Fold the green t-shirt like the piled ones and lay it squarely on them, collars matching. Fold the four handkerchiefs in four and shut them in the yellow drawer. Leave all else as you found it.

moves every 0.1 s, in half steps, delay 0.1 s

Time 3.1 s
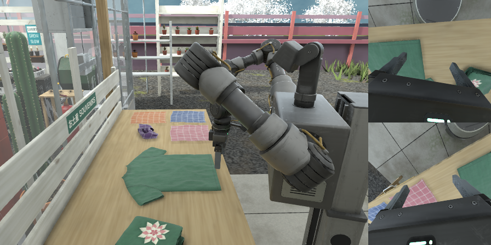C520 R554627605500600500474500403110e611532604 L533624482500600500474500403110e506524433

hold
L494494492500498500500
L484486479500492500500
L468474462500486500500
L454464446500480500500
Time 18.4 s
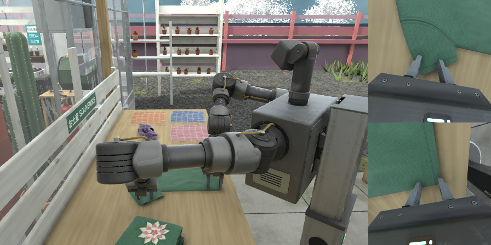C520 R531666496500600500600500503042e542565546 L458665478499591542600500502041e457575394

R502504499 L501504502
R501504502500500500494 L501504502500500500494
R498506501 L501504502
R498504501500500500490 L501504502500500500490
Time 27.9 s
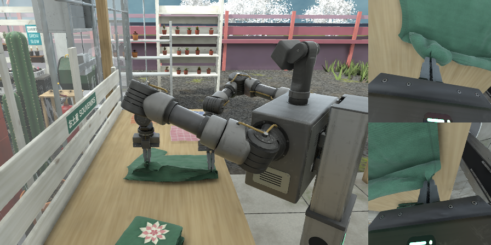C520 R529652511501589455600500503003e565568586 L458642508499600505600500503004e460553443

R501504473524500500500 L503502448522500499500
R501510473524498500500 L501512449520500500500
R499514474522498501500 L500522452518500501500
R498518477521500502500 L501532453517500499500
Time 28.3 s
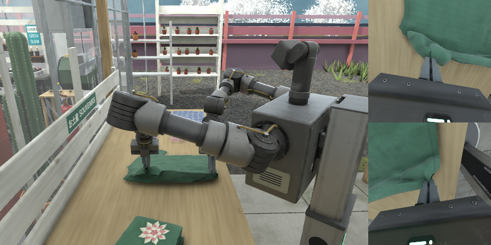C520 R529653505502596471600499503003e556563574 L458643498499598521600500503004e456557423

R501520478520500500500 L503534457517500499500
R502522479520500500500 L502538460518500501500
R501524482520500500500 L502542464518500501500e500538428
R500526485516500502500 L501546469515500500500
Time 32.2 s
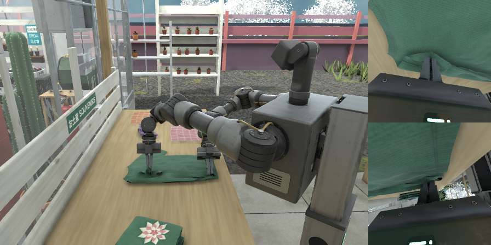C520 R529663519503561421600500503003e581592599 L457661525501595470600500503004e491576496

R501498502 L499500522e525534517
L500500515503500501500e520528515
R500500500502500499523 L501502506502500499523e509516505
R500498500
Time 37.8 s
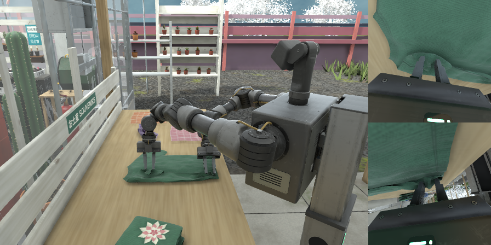C520 R529662520503563422600500503026e581591599 L457661528501596473600499503027e493579497

R499462527521500502500 L499442498518500501500e424412429
R498454534527500501500 L502432495521500502500e429408420
R499460538529500500500 L506444493522500501500e437424419
R499472538531500501500 L507460492522500499500e445448422
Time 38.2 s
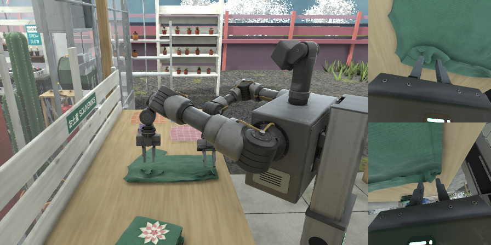C520 R529654526502575434600501503030e581577600 L458649528500599487600501503031e478562481

R498476540533500501500 L509470490522500499500e448468423
R497474543535500500500 L509468485522500499500
R498470549533500501500 L512464477522500499503
R499466555533500501503 L515462474520500500500
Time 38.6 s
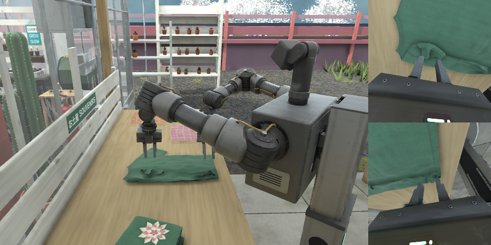C520 R528649536501589454600501503030e580564597 L459642525500600502600500503033e468555465

R497464563533500501500 L518460472520500500500
R496462565535500500500 L520460471520500500500
R496460570535500500500 L518456468522500499500
R496458570533500501500 L519458465522500499500
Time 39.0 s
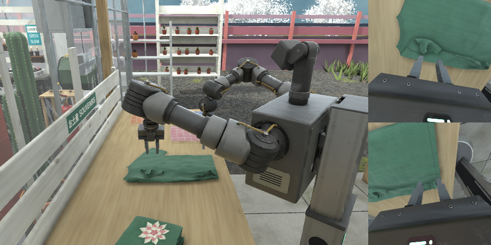C520 R528641549500597476600500503033e580550592 L463633519499599517600501503034e462552447

R498464558527500501500 L516464471517500499500
R498472545521500502500 L513474479511500500500
R499486527511500500500 L507486490
L504494498502500499500
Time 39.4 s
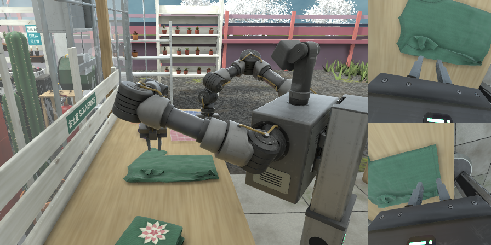C520 R527635558500600491600501503033e580543589 L466628514499597526600500503034e460550437

R501500502502500499500
hold
L500500500
R499500494500496500500 L498502501500496500500
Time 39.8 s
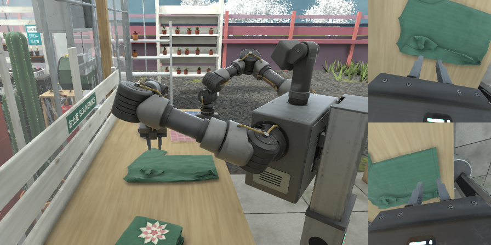C520 R527635559500600491600500503033e580543589 L466627514499597526600500503034e460550436

R501502487500488500500 L496506502497490499500
R501506473501478502500 L493510503497480497500
R503506462501470502500 L491514504496470495500
R505506456501466502500 L489516505496464495500
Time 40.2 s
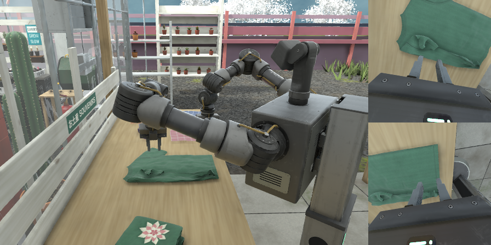C520 R527636554500600492599501517033e578543587 L465629515498597524599498516034e460551438

R504506455501462502500e478490475 L490518507496462495500
R504508455501462502500 L490518507496462495500
R505508456503462501500 L489518505496464495500
R505508456503462501503 L489516505496462495500
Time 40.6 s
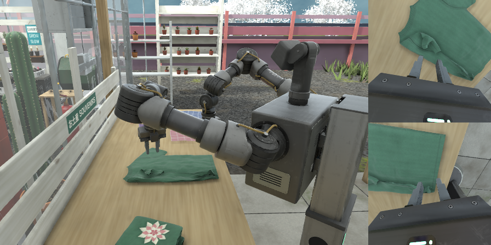C520 R528638545501600493590502543033e573541582 L462633516495598520591496542034e460554443

R504508459501462502500 L491518504494462496500e506500524
R504508459501464502500 L491516504494464496500e509496525
R504510461501464502500 L492516506496464495500e507500521
R505510463501462502500 L494516505496462495500e505506522
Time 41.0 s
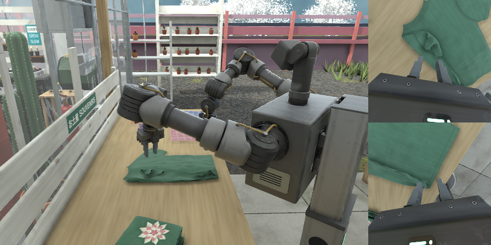C520 R529640536502600495576502565036e568541577 L460637517494599515576495565034e461554448

R504508465501462502500 L493516503496462495500e508498523
R502508466501462502500 L493516503496464495500e509494520
R502510471503464501500 L493516503496464495500
R503510472503462501500 L495516502496462495500
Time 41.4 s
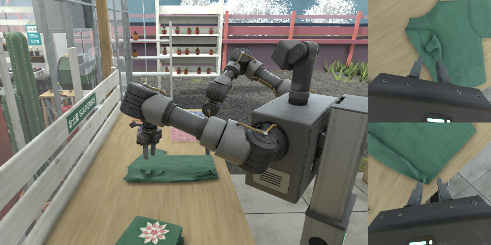C520 R530641529502600497556502583036e564541572 L459640518494599510556495583034e463554452

R501510473501462502500 L496516502496462495500
R502510475501462502500 L495516502496462495500
R502510479501464502500 L496516502493464494500e510500522
R503510481501462502500 L499516503493464494500e512494523
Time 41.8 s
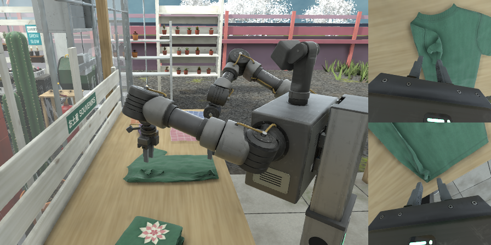C520 R530644524501600498531501595036e561541568 L458644518496600505531496595034e464557456

R502510486501462502500 L498514501496462495500e506506519
R501510488503464503500 L500516500496462495500
R499510492503464503500 L497516499496462495500
R499520494501470502500e490506487 L500526500497472497500e505514515
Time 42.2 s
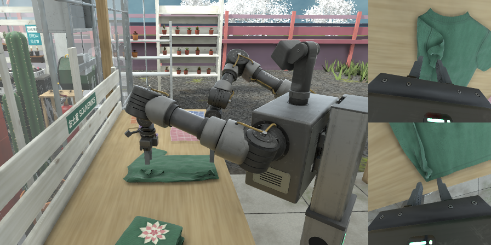C520 R530646522500600500505500600036e559541564 L457647518499600501504499600034e465559460

R500536496500482500500 L501546502497484499500e502522514
R502554495 L502560504
R500564496 L499568503
R498562496 L498562501
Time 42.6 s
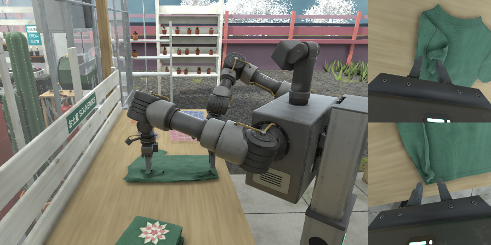C520 R530656521500600500497500600036e554548563 L458658519499600499497500600034e465566463

R499548498 L500546500
R502530499 L500526500
hold
L502502499500500500497
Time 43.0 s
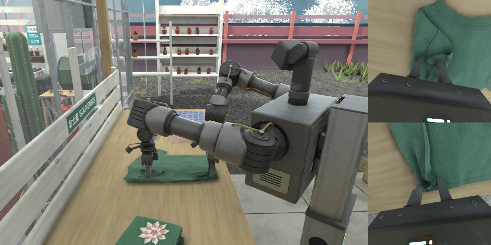C520 R530663520500600500497500600036e552554563 L457665519499600500497500600034e464570463

R500500500
hold
L500500500500500500509
hold
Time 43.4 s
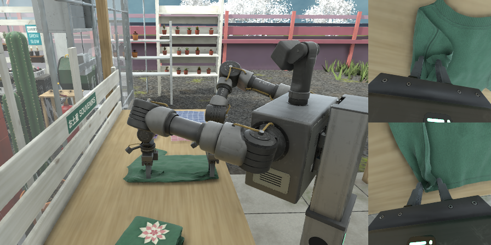C520 R530663520500600500497500600036e552554563 L457665519500600500497500600031e464570463

hold
R503498501500500500490 L502500505502500499490
R505498502498500501479 L502500510502500499490
R505500502 L500500511500500500490
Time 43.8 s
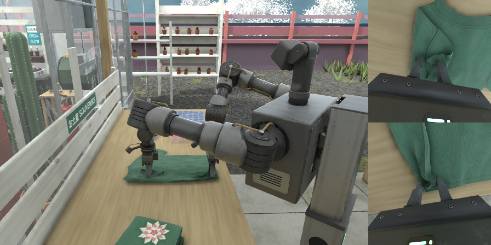C520 R531663521500600500497500600028e552554563 L458665520500600500497500600025e464570464

R505500502500500500471 L500500511500500500490
L500500511500500500490
L500500511500500500493
L501500506500500500494
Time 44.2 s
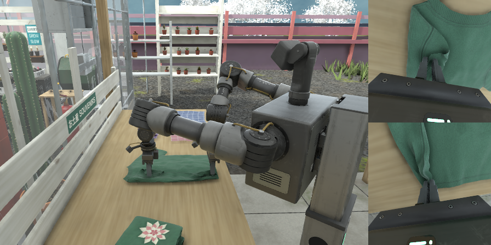C520 R531663521500600500497500600003e553554564 L458665522500600500497500600006e466571466

hold
hold
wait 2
R500496500496500502500 L498492501
R501490502494500501500 L499484503
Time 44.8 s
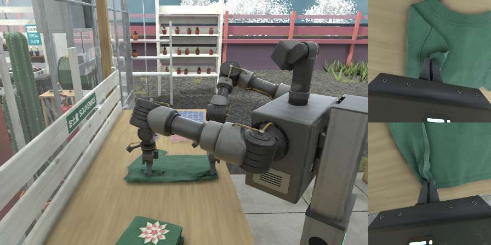C520 R531663521500600499497501600003e553554564 L457664522500600500497500600004e466571466

R501484506487500499500 L500474509500498500500
R501482508482498499500 L501472513500498500495
R501488513479500498500 L500478520
R502494514478500499500 L500486524
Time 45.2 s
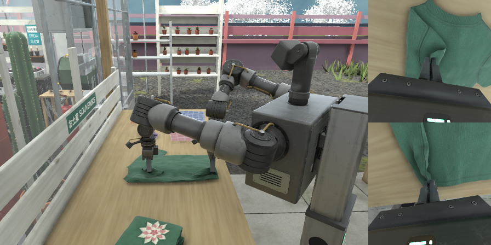C520 R531659522500599488497512599003e558554573 L457659525500600500496500600003e467568468

R502500519476500500500 L498494529
R502502519476500500500 L499498533
R502504519476500500500 L498500536
R502504519478500499500 L500500535
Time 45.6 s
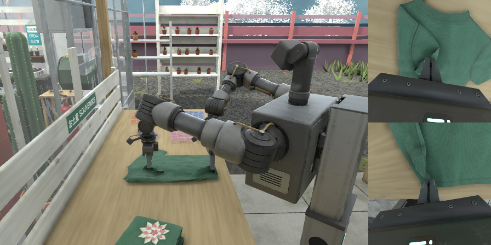C520 R532660526501596472497528596003e567559585 L457659531500600500496500600003e471569475

R502508519478500499500e536526541 L500504530
R501508517476500500500e533528535 L501506526
R502512514476500500500 L499512522
R502512514478500499500 L498516521
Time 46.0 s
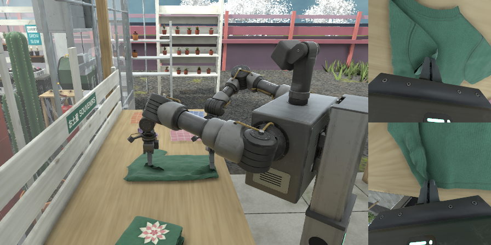C520 R532661530501590456497544590003e574565593 L457660537500600500496500600003e476571481

R503512512480500500500 L498516516
R501508508485500500500 L499512512
hold
L500502500
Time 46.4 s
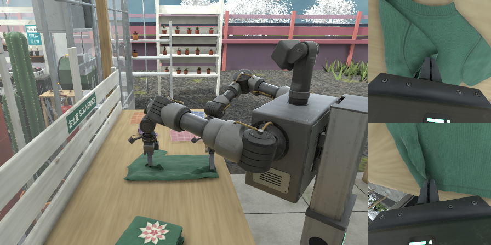C520 R532663532502585447497553585003e578570597 L457663540500600500496500600003e479574484

R499500498
hold
hold
hold
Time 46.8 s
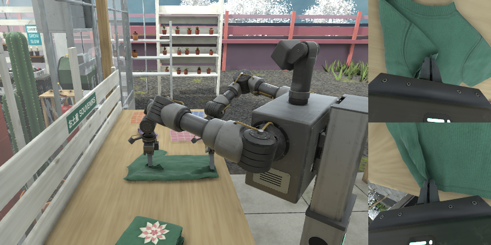C520 R532663532502585447497553585003e578570596 L457663540500600500496500600003e478574484

hold
R500500500500500500513 L501502502500500500513
R499502503 L502502504498502501500
hold
R501500502500500500506 L501500502500500500506
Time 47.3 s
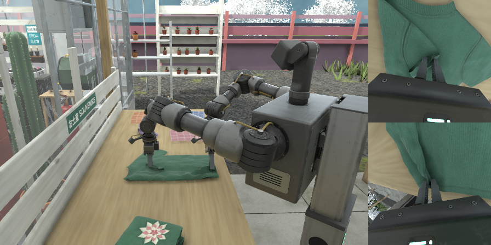C520 R532664532502585447497553585016e578570596 L457663540500600500497500600016e480574485

R500496511 L500496511
R499490522502500499503 L500490520500500500503
R500480529511502500500 L503476521499500507500
R500468529522502501500 L503462516499500513500
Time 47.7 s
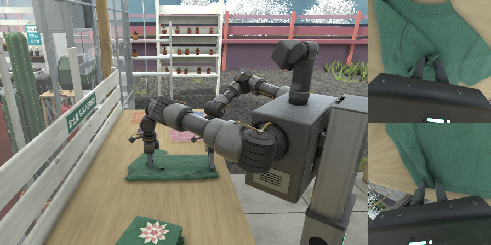C520 R532662535502585448497552585025e579567597 L457662542500600500497500600025e483574489

R497454523529500500500 L506446508500500515500
R496446520529498500503 L507438501500500515504
R497446523527498497500 L509440500500500515500
R500450529528500494500 L512448501498500516500
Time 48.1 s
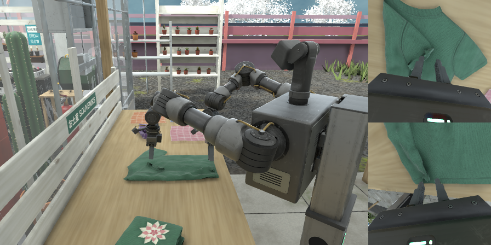C520 R531653540501594465497535594028e577554592 L458650544489599500497500600029e483565487

R499454533529498491500 L513454501498500516500
R500458535530498489500e476436447 L516458497500500515500
R504460538529498487500e478440446 L519460494500500515500e513452494
R504462538527498488500 L521462493500500515500e518448496
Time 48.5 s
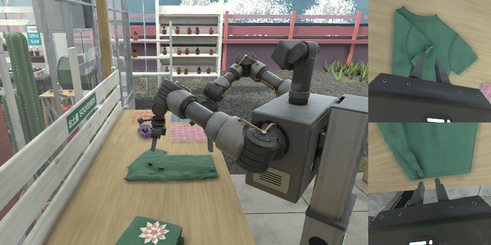C520 R531644547507599485498515599028e574541582 L461641544477597499497500600029e485556486

R503468536524498489500 L522468495499500513500e520458500
R504478529516498493500 L516478497500500509500
R501490517509500496500 L507488497
R498496505504500498500
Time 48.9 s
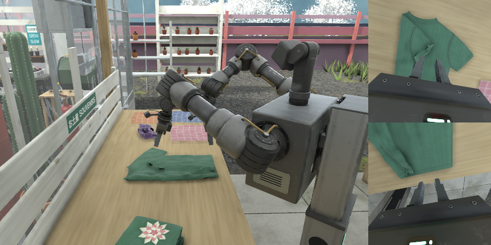C520 R532638554514599499497501600028e572535576 L465635543469595499497500600029e488550486

hold
hold
R502500499 L503500501
hold
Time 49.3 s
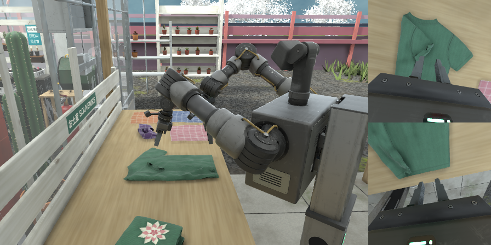C520 R532638554514599500497500600028e571535575 L465635543469595499497500600029e488550486

hold
R502500499 L503500501
hold
hold
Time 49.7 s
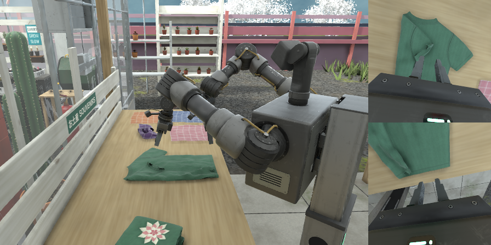C520 R532638554514599500497500600028e571535576 L465635543469595499497500600029e488550486

hold
hold
B504500499
B516500498
B532500497
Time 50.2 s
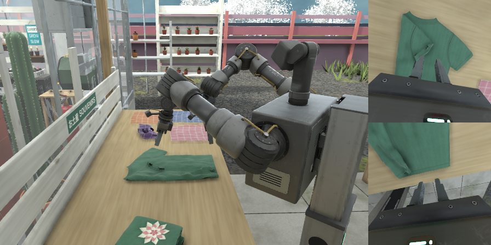C520 R532637554514599501497500600028e569535577 L465635544469595499497500600029e486550488

B544500495
B548500494
B543500495
B531500497
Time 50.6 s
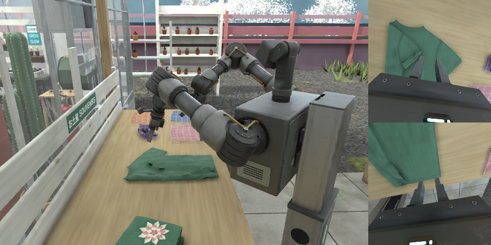C520 R517638568515599500498500600028e556535590 L450636558470595499498500600029e472550502

B515500498
L509492491501500502500
hold
hold
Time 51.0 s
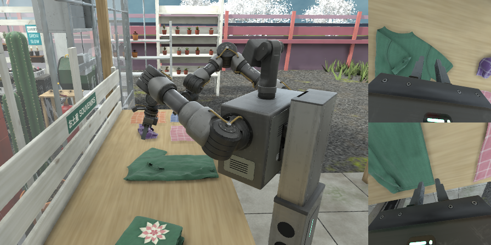C520 R514638572514599500499500600028e554535593 L447635563469595499499500600029e469550505

hold
hold
hold
hold
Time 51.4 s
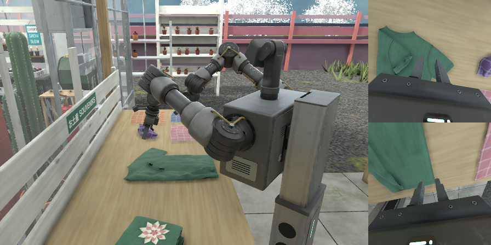C520 R514638572514599500499500600028e554535593 L447636563469595499499500600029e469550505

hold
hold
hold
R507508501498500501500 L501510513500506500500
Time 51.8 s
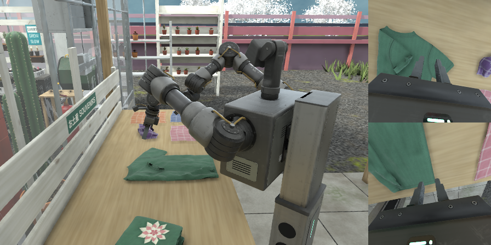C520 R514638571514599500499500600028e554535593 L447635562469595499499500600029e469550505

R518514501499500503500 L507516525500512500500
R529524502498500505500 L513528540499520503500
R535532504497500508500 L514536551499526503500
R537538505497498508500 L517540558499528503500
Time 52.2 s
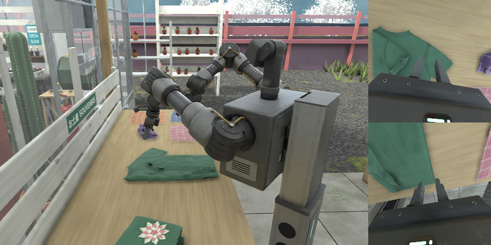C520 R518641572512599499499501600028e557537598 L449640568469595502509501600029e473555510

R537538505497498508500 L515540559499528503500
R537536503497500508500 L515540559499528503500
R538534503497500508500 L515540557499528503500e532558532
R539536504497500508500 L517542558502530504500e533564534
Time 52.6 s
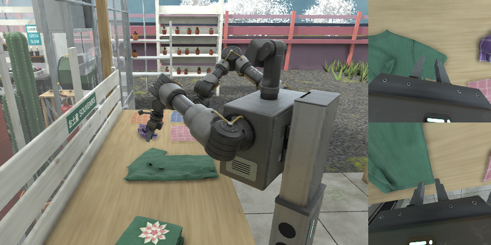C520 R526649573506600497498503600028e562543605 L452648580468595507529502596029e481565518

R537534505497498508500e530534537 L516540554502528504500e537564529
R529530502496498506500e526538534 L511532545501522502500e538554527
R522520501e521532528 L510522533501516502500
R512510501499500503500 L506510517501510502500
